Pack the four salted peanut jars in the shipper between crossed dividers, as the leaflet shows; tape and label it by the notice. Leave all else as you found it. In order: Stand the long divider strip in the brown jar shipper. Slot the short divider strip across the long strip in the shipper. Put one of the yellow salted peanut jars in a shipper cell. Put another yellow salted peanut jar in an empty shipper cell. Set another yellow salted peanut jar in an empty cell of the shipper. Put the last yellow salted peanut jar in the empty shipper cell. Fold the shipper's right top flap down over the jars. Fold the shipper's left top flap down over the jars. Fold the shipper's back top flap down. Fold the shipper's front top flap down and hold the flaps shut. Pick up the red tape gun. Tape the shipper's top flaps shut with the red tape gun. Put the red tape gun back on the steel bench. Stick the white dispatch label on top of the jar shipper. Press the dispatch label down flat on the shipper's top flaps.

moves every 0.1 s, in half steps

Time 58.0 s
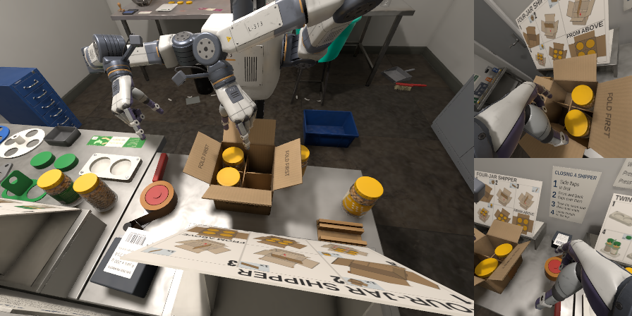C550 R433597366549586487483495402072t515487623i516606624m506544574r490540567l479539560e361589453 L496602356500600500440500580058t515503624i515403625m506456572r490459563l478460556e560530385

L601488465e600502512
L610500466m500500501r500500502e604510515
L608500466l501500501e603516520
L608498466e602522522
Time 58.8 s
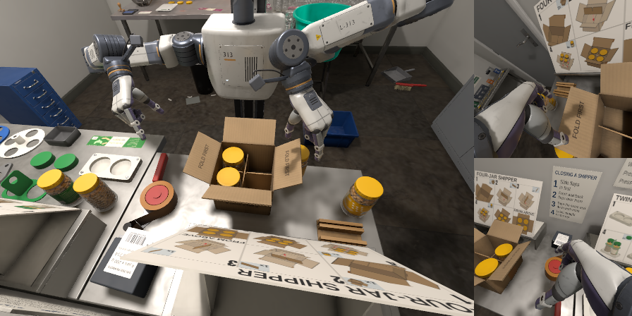C550 R433597366549586488483495402072t515487623i516606624m506544574r490540567l479539560e361589453 L540600342500600500440500580058t515503624i515403625m506456574r490460566l479461559e601538394

L604504467e578542537
L602510467e573552531
L596520468e569566524
L588534470
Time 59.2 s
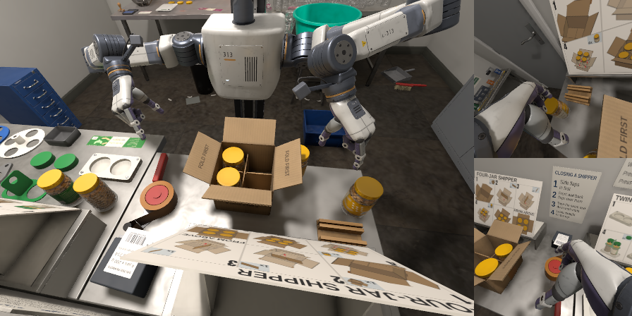C550 R433597366549586487483495402072t515487623i516606624m506544574r490540567l479539560e361589453 L560602336500600500440500580058t515503624i515403625m506456574r490460566l479461560e616549400

L580544473e552570519
L577548476e546568520
L573548477e539556523
L565546478e533548523
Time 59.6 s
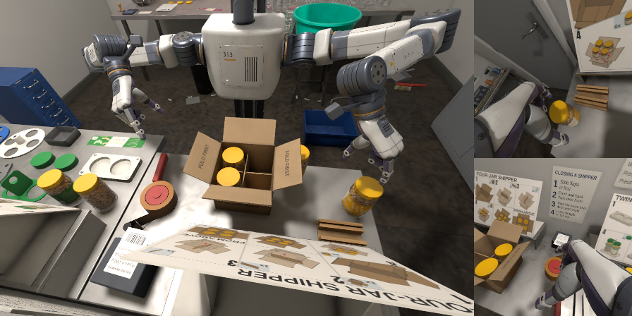C550 R433597366549586488483495402072t515487623i516606624m506544574r490540567l479539560e361589453 L575610331500600501440500580058t515503624i515403625m506456574r490460566l479461560e625562404

L552536482e525546516
L531522490e514530508
L511508496e505510503
hold
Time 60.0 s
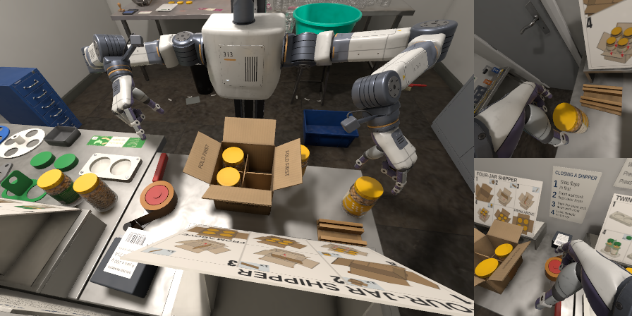C550 R434597366549586488483495402072t515487623i516606624m506544574r490540567l479539560e361589453 L584616328500600500440500580058t515503624i515403625m506456574r490460566l479461560e629568407

hold
hold
hold
hold
hold
L500500500
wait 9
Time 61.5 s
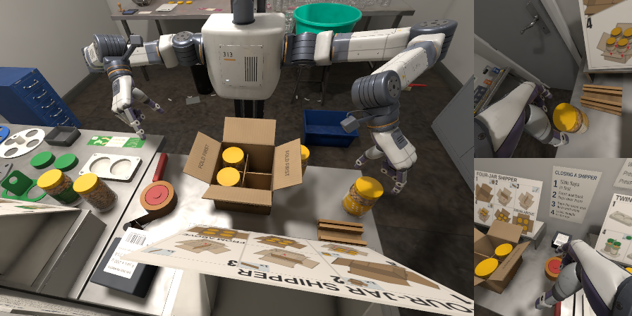C550 R433597366549586488483495402072t515487623i516606624m506544574r490540567l479539560e361589453 L584616328501600500440500580058t515503624i515403625m506456574r490460566l479461560e629568407

L500518500
L498536500t500494500i500507500
L498546500t500488500i500513500
L498540498t500488500i500512500
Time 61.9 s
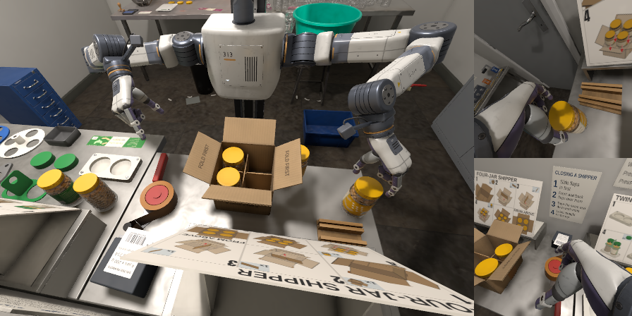C550 R433597366549586488483495402072t515487623i516606624m506544574r490540567l479539560e361589453 L583622328501600500440500580048t515497624i515411625m506456574r490460566l479461560e629569406

L500534498t500489500i500505500
L500526500t500495500i500506500
L500520502t501494500i501509500m500500498r500500498l500499498
Lt501493500i501512500m500500497r500500497
